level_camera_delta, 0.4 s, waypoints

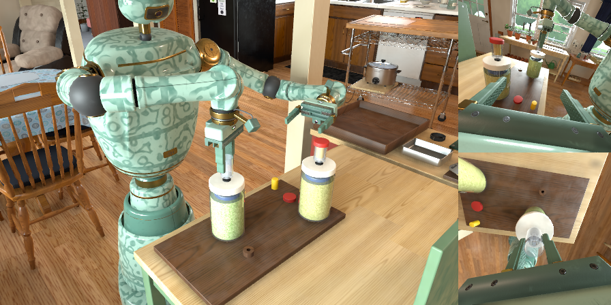R -18 467 814, -1 100 2, -47 1 -88, 33. L 231 485 1092, -63 21 -75, -77 0 64, 110. Base. Camera 701, -1 47 88, 100 2 0

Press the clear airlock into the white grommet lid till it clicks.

R500513500500500500467 L500501500500500500501 B500500500
